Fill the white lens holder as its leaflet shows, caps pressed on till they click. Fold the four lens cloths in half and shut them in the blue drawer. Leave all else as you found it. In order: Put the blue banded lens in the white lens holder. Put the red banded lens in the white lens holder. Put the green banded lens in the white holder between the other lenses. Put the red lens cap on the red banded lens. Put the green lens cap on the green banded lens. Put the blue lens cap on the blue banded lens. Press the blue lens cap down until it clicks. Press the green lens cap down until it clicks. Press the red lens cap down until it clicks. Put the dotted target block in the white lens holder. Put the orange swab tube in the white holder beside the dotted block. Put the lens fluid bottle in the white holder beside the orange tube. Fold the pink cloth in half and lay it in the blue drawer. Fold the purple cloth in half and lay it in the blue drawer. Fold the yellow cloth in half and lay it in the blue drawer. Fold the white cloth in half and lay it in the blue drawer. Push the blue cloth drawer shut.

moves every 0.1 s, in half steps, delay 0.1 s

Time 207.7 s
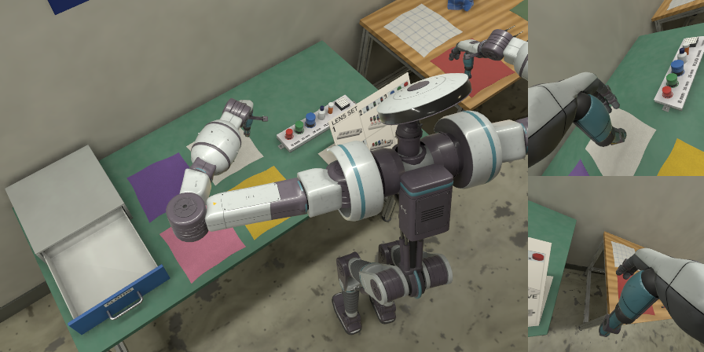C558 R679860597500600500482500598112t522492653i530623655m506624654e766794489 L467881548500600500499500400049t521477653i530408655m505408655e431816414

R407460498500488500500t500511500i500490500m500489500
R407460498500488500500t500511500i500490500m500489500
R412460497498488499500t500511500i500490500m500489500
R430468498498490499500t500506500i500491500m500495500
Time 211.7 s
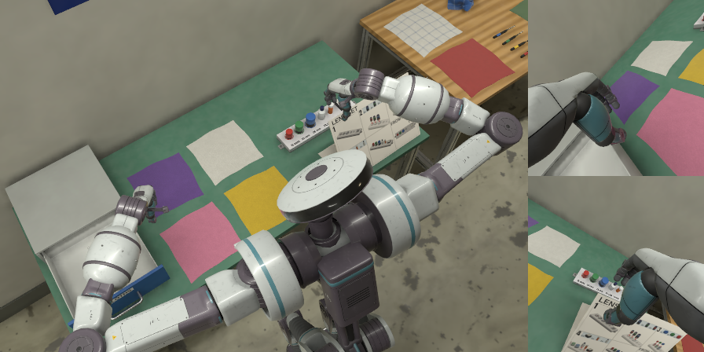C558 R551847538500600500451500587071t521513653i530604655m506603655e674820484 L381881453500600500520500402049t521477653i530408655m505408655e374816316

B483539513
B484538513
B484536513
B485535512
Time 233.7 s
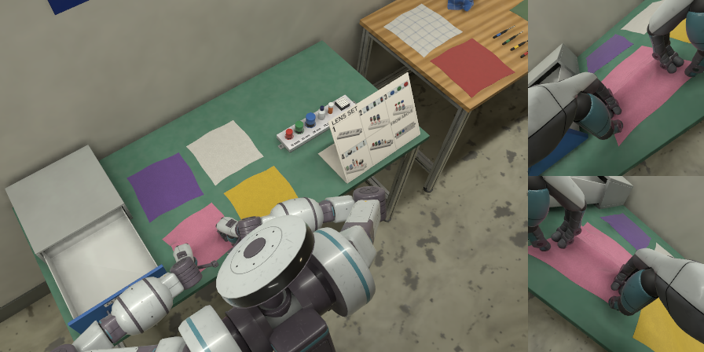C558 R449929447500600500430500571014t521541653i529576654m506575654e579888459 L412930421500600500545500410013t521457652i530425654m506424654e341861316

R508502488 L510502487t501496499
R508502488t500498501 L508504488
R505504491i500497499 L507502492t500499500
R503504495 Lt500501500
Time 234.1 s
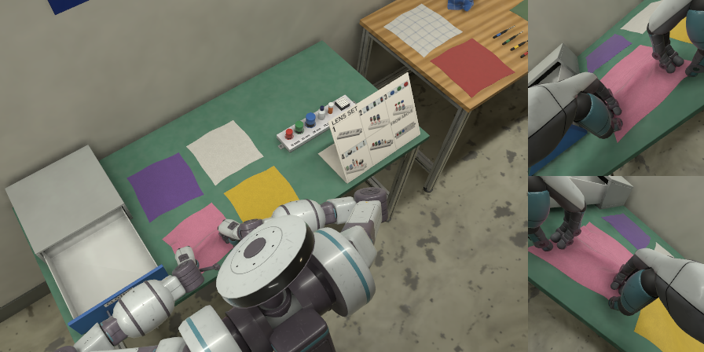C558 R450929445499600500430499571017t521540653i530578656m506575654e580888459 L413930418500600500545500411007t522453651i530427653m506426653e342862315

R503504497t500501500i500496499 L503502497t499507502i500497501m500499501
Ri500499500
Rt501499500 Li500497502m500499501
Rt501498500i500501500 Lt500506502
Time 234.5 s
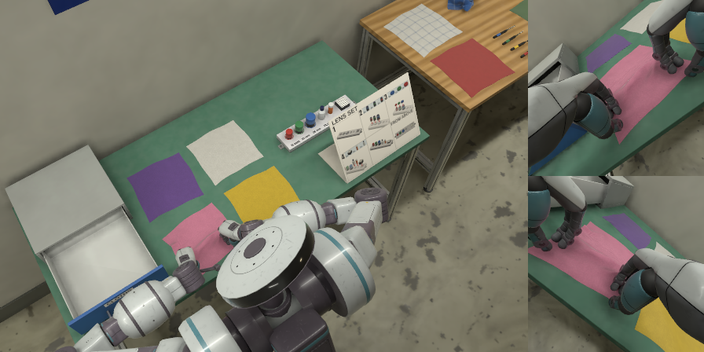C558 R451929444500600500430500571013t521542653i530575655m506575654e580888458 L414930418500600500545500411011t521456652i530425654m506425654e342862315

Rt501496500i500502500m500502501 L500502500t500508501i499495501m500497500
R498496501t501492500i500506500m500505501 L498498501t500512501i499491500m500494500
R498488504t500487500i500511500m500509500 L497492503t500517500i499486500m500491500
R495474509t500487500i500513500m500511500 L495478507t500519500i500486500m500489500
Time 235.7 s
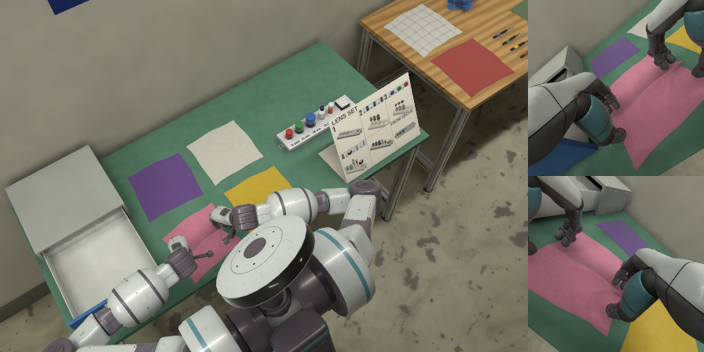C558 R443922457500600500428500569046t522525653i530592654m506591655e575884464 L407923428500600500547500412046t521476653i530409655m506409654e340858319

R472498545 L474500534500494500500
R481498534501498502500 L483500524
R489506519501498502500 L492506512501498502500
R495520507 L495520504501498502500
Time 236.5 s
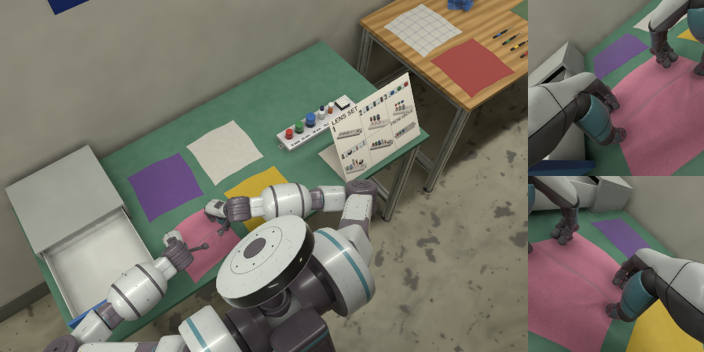C558 R437927466500600500426500568046t522525653i530592654m506591655e571885465 L402929434500600500551500414046t521476653i530409655m506409654e341860323

hold
hold
hold
R499502498 L501502502
R499504498500498500500 L501504502
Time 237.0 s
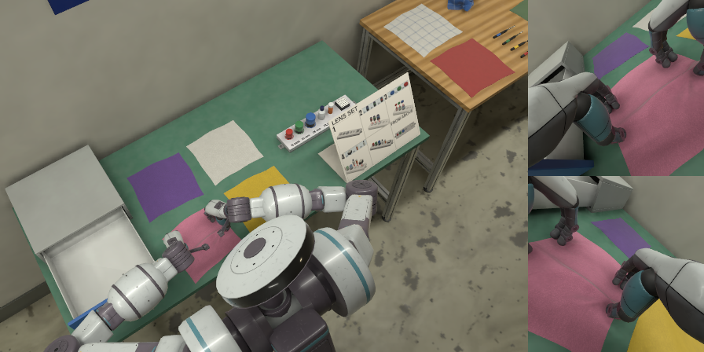C558 R437928466500600500426500568046t522525653i530592654m506591655e571885464 L402929434500600500551500414046t521476653i530409655m506409654e342861322

L503504503
R500504500 L503504503
R500502500498500501500
hold
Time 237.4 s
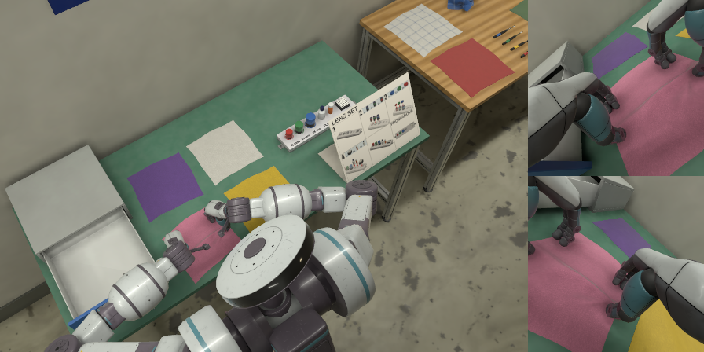C558 R437929465500600500426500567046t522525653i530592654m506591655e571885464 L402930435500600500551500414046t521476653i530409655m506409654e342861323

hold
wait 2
R500504500 L500502500
R502506499 L500506500
R502508499 L500506500
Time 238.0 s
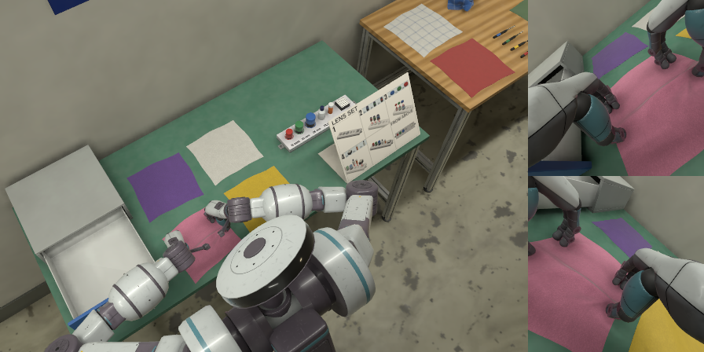C558 R437929465500600500426500567046t522525653i530592654m506591655e572885464 L402930435500600500551500414046t521476653i530409655m506409654e342862323

R500508500 L500508500
R500508500499500498500
hold
L500506500
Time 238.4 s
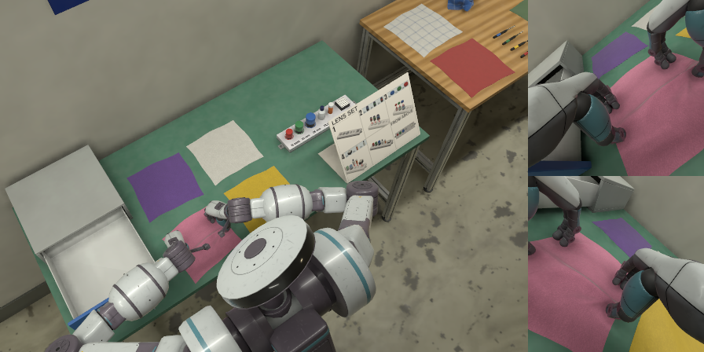C558 R437929465500600500426500567047t522525653i530592654m506591654e572885464 L402930435500600500551500414046t521475653i530409655m506409654e342862323

R500506500 Lt501500500
Ri500499500
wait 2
Rt500504500i500497500m500497500 Lt501497500i500504500m500503500
Rt500507500i500494500m500493500 Lt500493500i500508500m500507500
Rt500511500i500490500m500490500 Lt500490500i500511500m500510500
Rt500503500i500497500m500499500 Lt500492500i500507499m500505500
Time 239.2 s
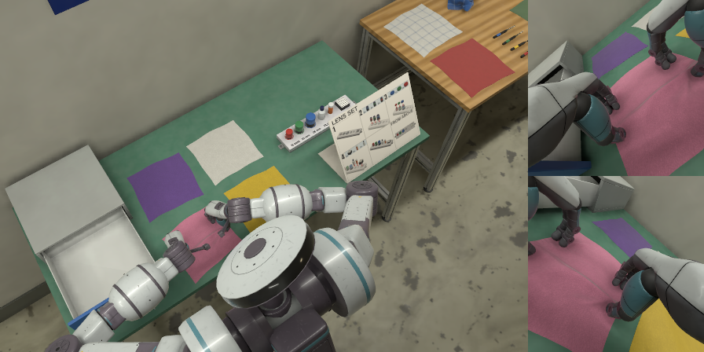C558 R437929465500600500426500567040t521528653i530587654m506589655e572885464 L402930435500600500551500414041t521474653i530413655m506414654e342862323

R500508500t501509498i500495499m500497499 Lt501501499i500506499m500505500
Rt502518495i500490497m500494498 Lt501494499i500504499m500501500
Rt502524493i499485496m501491497 Lt502485497i500509498m500504499
Rt501518495m501493498 Lt503475495i500513497m500505498
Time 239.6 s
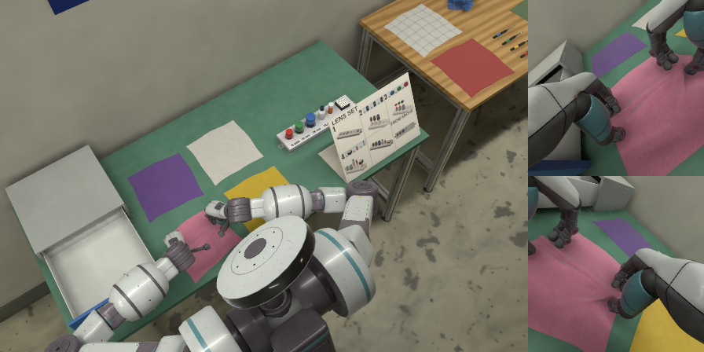C558 R437929465500600500426500567020t523541651i530579653m506583653e572885464 L403930434500600499551499414033t521474653i530421654m506419654e342862323

Ri500493498m500495499 Lt503473493i499512496m500506497
R500504500t500505499i500496499m500496500 Lt502482495i499510497m500506498
Rm500496500 L500502500502500499500t500493499i500505499
R502506499t500503500i500496500 L500504500t500498500i500503500m500502501
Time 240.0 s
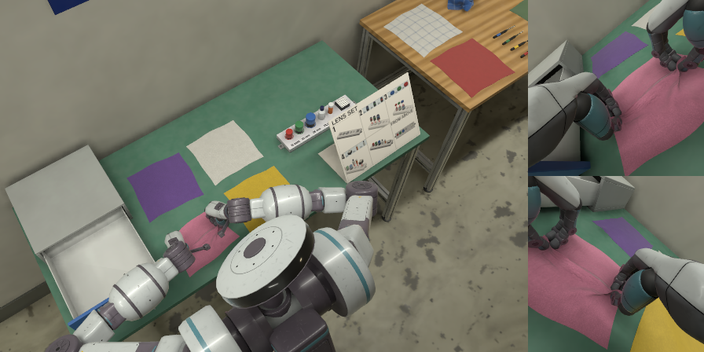C558 R437930465500600500426500567002t523552648i529571651m506577652e572886464 L402931435500600500551500414002t523451649i529431651m506426652e342862323

Rt500501501i500497500m500497500 L500506500t500500501i500502500
Rt499498502i500499501m500499501 L500508500t500502501i500501500
Rt499496502i500500501 Lt499504502i500500501m500500501
R501508502t499494502i500501501m500500501 Lt499505502i500499502
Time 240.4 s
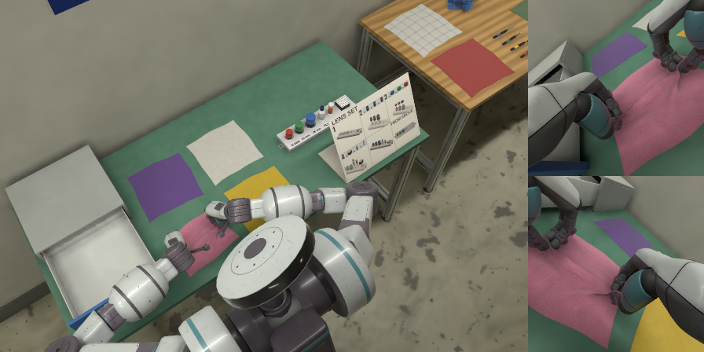C558 R437929465499600500426500567003t523551650i529571652m506575653e572886464 L402931435500600501551500414002t522452650i529432652m506428652e342862322

Rt499494502i500502501 Lt499506502i500498501
Rt499494502i500503501 L502508499i500497501m500500501
Rt499494502i500504501 L502508499t499506502
R501506502m500501501 L502506499i500497502
Rt499494502
Rt499494502i500503501
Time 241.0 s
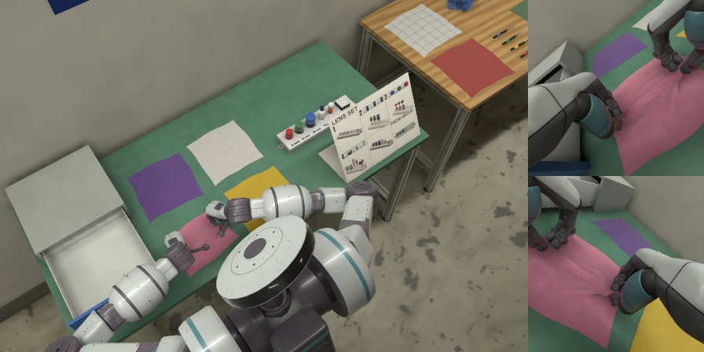C558 R437929465500600500426500567007t522547651i529572653m506575653e572886464 L402931435500600501551500414004t522454651i529432653m506428654e342862323

Rt499494502
Li501498501
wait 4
Rt499496501i500501501 Lt499503501i500499500m500501500
Rt500503499i500496500m500498500 Lt500496499i500503499m500503499
R500506500t501512496i500491498m500495499 L500506500t501487496i500509497m500506498
Rt502521492i500486495m500492497 L500506500t502479493i499514495m500508497
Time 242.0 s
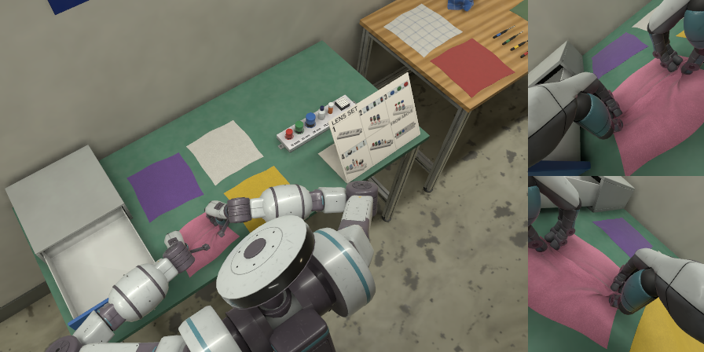C558 R437929465500600500426500567009t522545652i529573654m506575654e572886464 L402930435500600501551500414005t522455652i530432654m506428654e342862323

Ri500486494m500493497
Ri500487495m500494498 Lt502480493i499513495m500505499
Li500514495m501504499
Rt501516494 Lt503479492i500515494m501504498
Lm500505498
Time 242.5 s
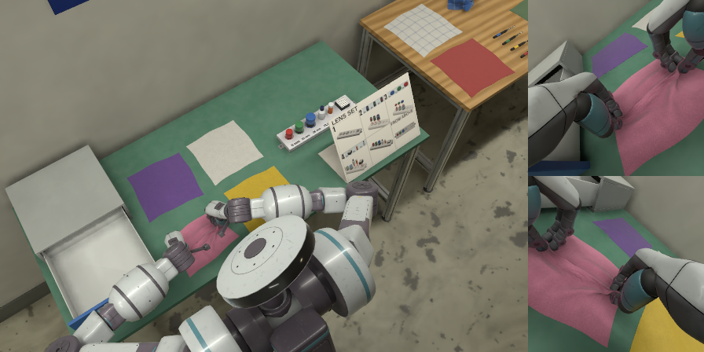C558 R437929465500600500426500567000t523551650i530570653m506571653e572886464 L402930435500600500551500414000t522453652i530434654m506435652e342862323

Rt501517494i499486495m500495498 Li499515494m500505498
R500508500m500494498 Lt502478492
hold
Rt501518493
R501508502i499485495 Lt502477491i499516493
hold
Rm501494497
Rt501519493i500485494 Lm500504498
R501508502m501494498
R501506502 L500502500
R500502500m500493497 L500498500
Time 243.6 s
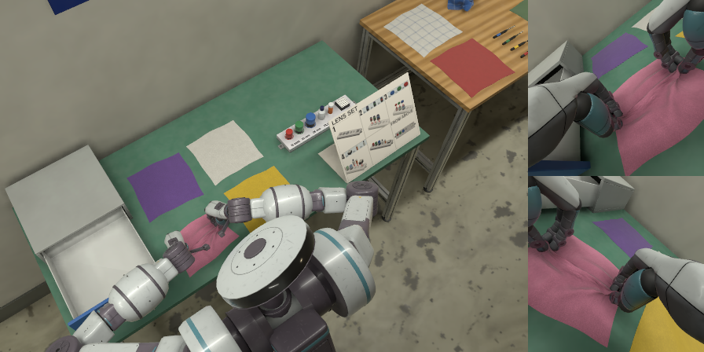C558 R437929465499600500426500567000t523551651i530570654m506570653e572886464 L402930435500600501551500414000t522453652i530434654m506436652e342862322

R500492500t501520492i499484494 L498490501
R501482502 L500480500
R501472502 L500470500
R500466500i499483493m501493497 L500466500
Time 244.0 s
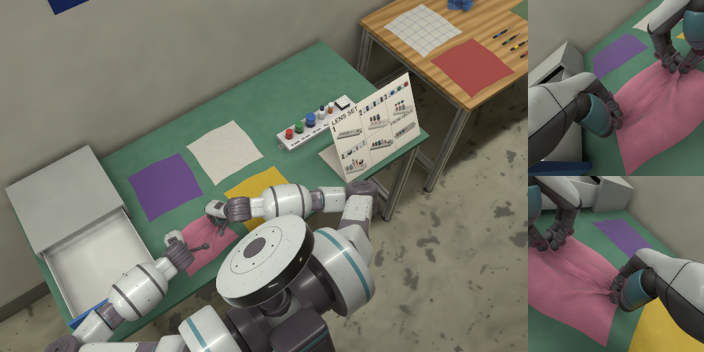C558 R437927465500600500426500567000t523551651i530570655m505569653e572885464 L402928435501600500551500414000t522453652i530434654m506437652e342861323

R500464500 L499464498
R500464500 L499466498e494480505
R500464500 L500466500
R500464500 L500464500
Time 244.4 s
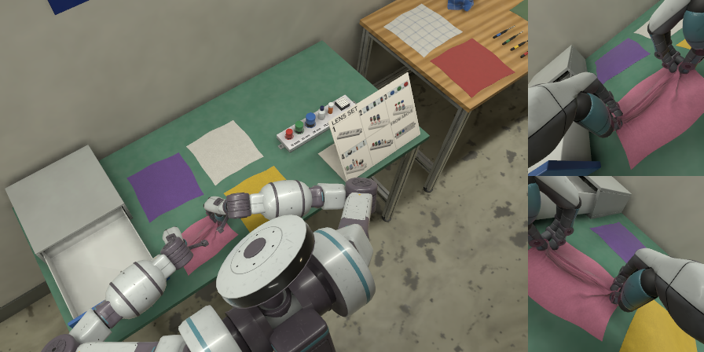C558 R437920465500600500426500567000t523551652i529570655m506569653e571883466 L402921435500600500551500414000t521453652i530434654m506437652e341858323

R500466500 L500464500
R498466501e493484513 L499464498
R500466500 L499466498
R500464500 L500466500
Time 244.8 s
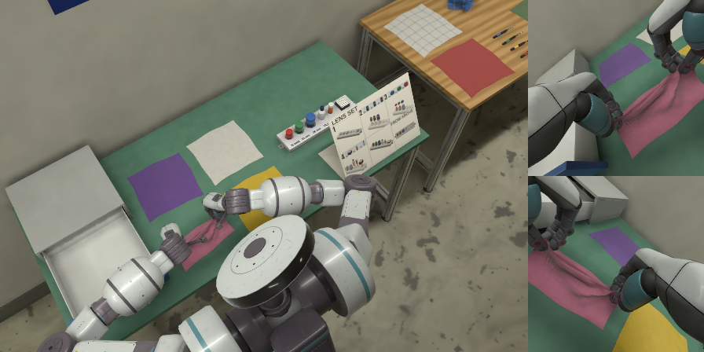C558 R437912465500600500426500567000t523551652i529570655m506569653e569881468 L402913435500600500551500414000t521453652i530434654m506437652e340855324

R500464500 L500464500
R501464502 L500464500e493478508
R500466500 L500466500
R500464500 L500466500
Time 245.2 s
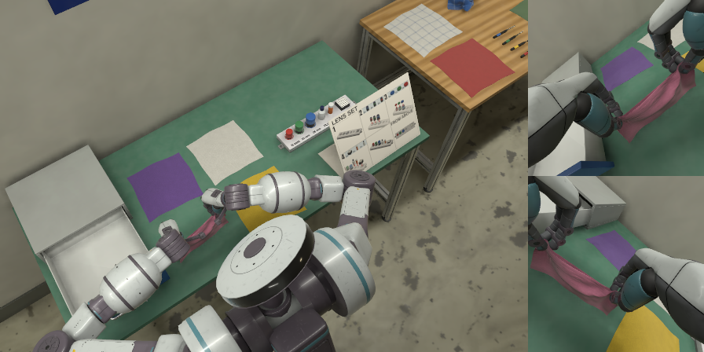C558 R437905465500600500426500567000t523551652i529570654m506569653e568878470 L402906435501600500551500414000t521453652i530434654m506437652e339852324

R500464500 L500464500
R500464500 L500464500
R500468500 L500466500
R500472503e492484512 L502472499
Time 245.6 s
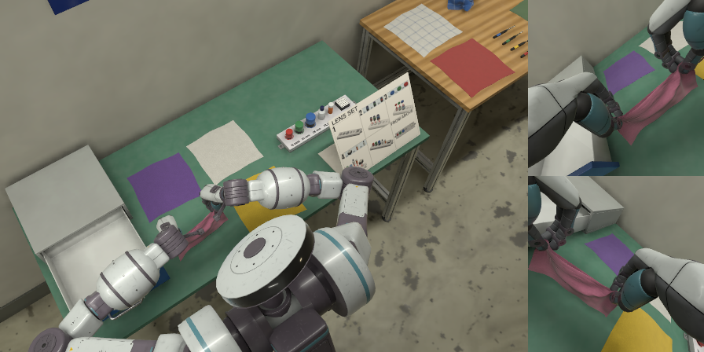C558 R437897465500600500426500567000t523551652i529570654m506569653e566876472 L402898435500600501551500414000t521453652i530434654m506437652e338849326

R501480502e495486509 L500480500
R501486502e497490505 L500486500
hold
hold
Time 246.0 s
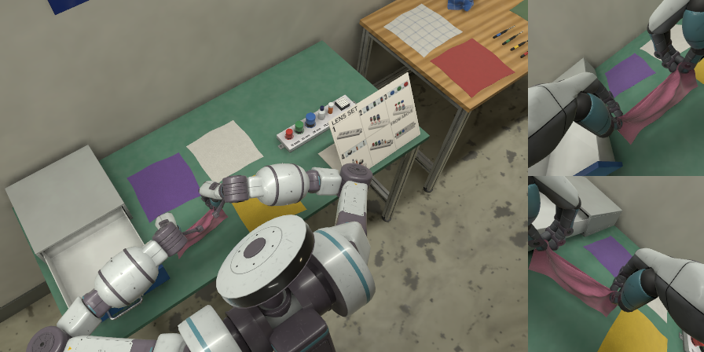C558 R437893465500600500426500567000t523551652i529570654m506569653e564874474 L402894435500600500551500414000t521453652i530434654m506437652e337847326

hold
R500500500
hold
hold
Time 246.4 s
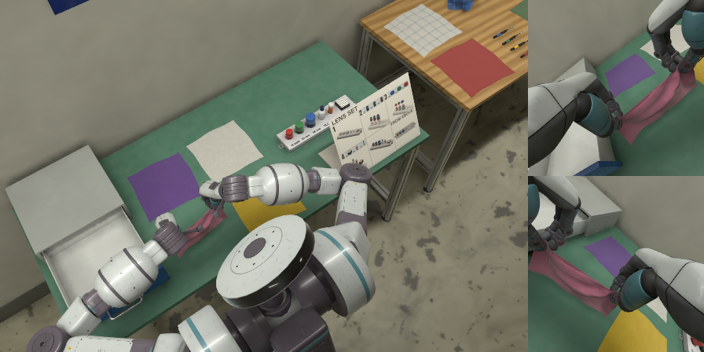C558 R437893465500600500426500567000t523551652i529570655m506569653e564873474 L402894435501600500551500414000t521453652i530434654m506437652e337846326

hold
hold
hold
hold
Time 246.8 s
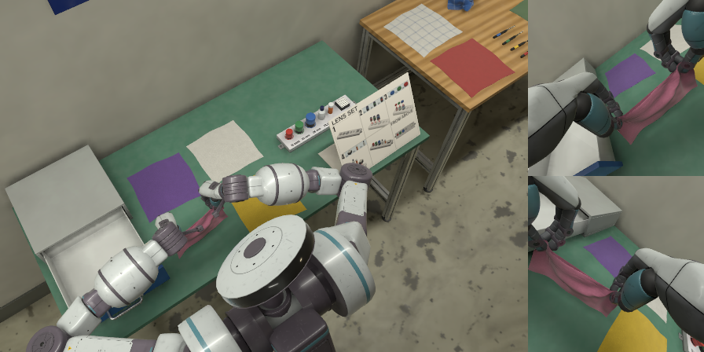C558 R437892465500600500426500567000t523551652i529570655m506569653e564873474 L402894435501600500551500414000t521453652i530434654m506437652e337846326

hold
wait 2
R498492501 L497490503
R497480505 L495480507
R490462510 L489462512
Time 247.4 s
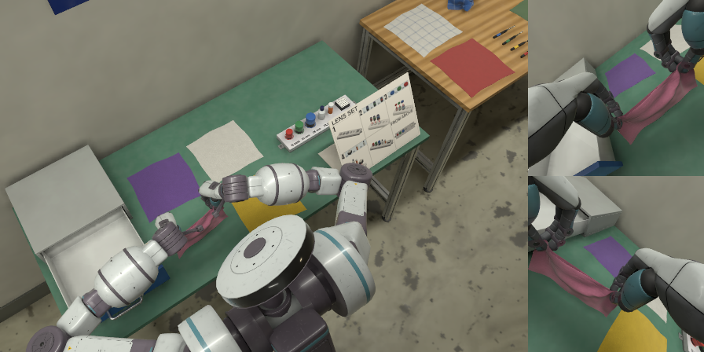C558 R437892465500600500426500567000t523551652i529570654m506569653e564873474 L402893435501600500551500414000t521453652i530434654m506437652e337846326

R484448515500502500500 L484450515498502501500e494468512
R477442519 L476442522e492462512
R469448520502502499500 L470448524498502501500e493466508
R460462517502502499500 L461462521500502500500
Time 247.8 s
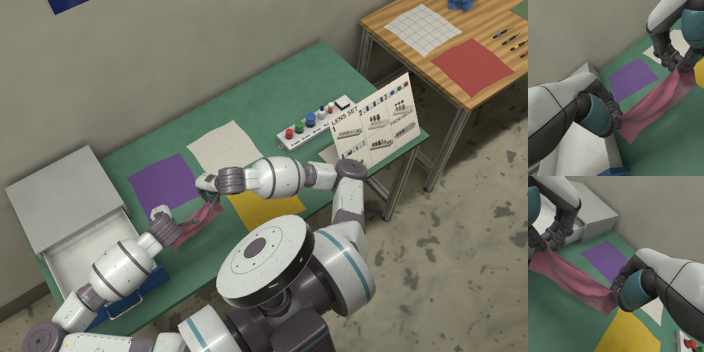C558 R434882468500600500426500567000t523551652i529570655m506569653e558870477 L399883438500600500550500414000t521453652i530434654m506437652e336841329

R447470514500504500500 L448470519500504500500
R437482508 L435482512
R424482505 L424484508
R418486500502502499500 L416486504502502499500
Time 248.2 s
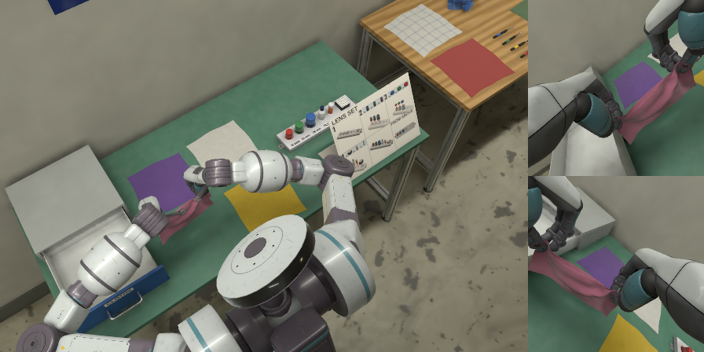C558 R424876471500600499427500569000t523551652i529570654m506569653e546868480 L389877442500600499549500413000t521453652i530434654m506437652e335836326

R416490498503504500500e412490502 L413488501502504499500e494480448
R418494497501504502500e419490499 L416494498e495482453
R424498495 L419498499501502502500e497486458
R427498495501502502500 L425500499501502502500
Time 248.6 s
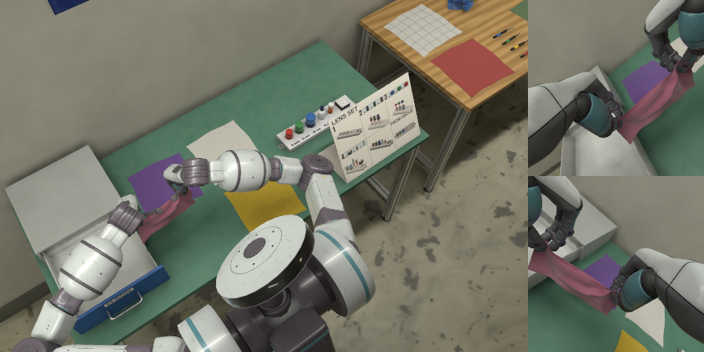C558 R406874471501600500429501570000t523551652i529570654m506569653e527866480 L371875442500600499547499412000t521453652i530434654m506437652e334833316

R427500495 L423498498500502500500
R427502492501504502500 L424500495500502500500
R426500491 L421500494
R424500489 L424500495503504500500
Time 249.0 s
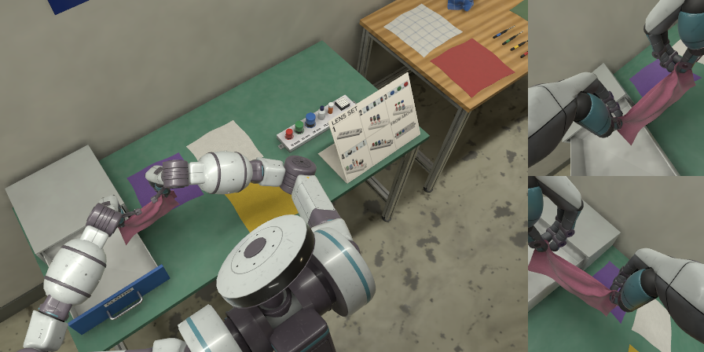C558 R391873470501600500430501572000t523551652i529570654m506569653e512865478 L355875442500600499546499411000t521453652i530434654m506437652e333831309

R424500489501502502500e433486484 L423498493
R426500488e433484484 L426500491500502500500
R427500487501504502500e435486480 L424500489500502500500e500488477
R428500484 L426500488
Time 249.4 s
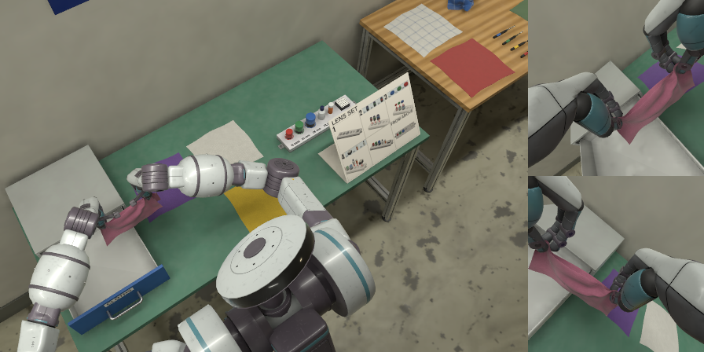C558 R375873467501600500431501573000t523551652i529570654m506569653e498862475 L339874440500600500544500410000t521453652i530434654m506437652e334831303

R428498484501502502500 L425498486500502500500
R428502481501502502500 L427502482500502500500
R428502481 L427502482501502502500
R428504478501502502500e440482471 L428504481501502502500
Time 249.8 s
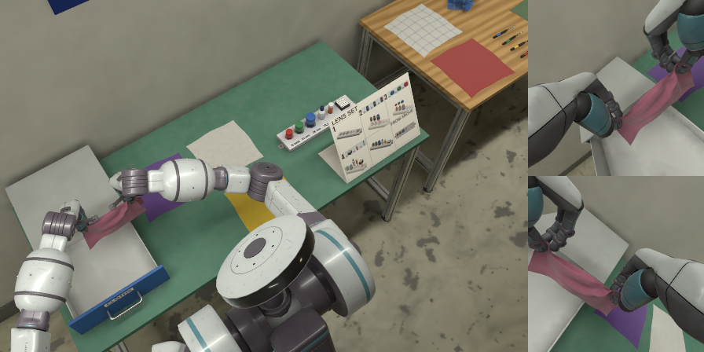C558 R360874464501600500433501574000t523551652i529570654m506569653e484860469 L324875438500600499542499409000t521453652i530434654m506437652e334829300

R430506477 L427506479
R431510476 L426510478500502500500
R431510476 L428512478e501496489
R437512476501502502500e453472474 L436512478e500494490
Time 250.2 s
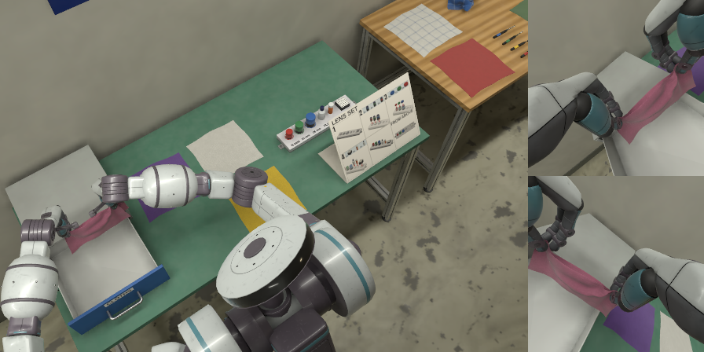C558 R345875459501600500433501575000t523551652i529570654m506569653e471856462 L308876433500600500541500409000t521453652i530434654m506437652e334829297

R446510482e463460486 L445510480
R464506488e476464496 L463508486
R478504492e487476500 L478504492
R490502498e496488501 L490502498
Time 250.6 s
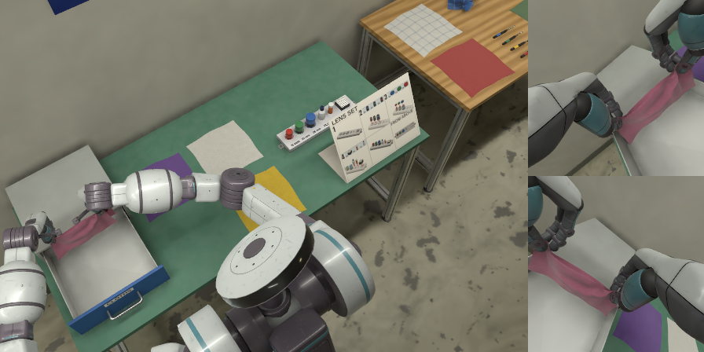C558 R334877455501600500434501575000t523551652i529570654m506569653e462850458 L297878429500600500541500409000t521453652i530434654m506437652e334829295

Re501496502
L500500500
hold
hold
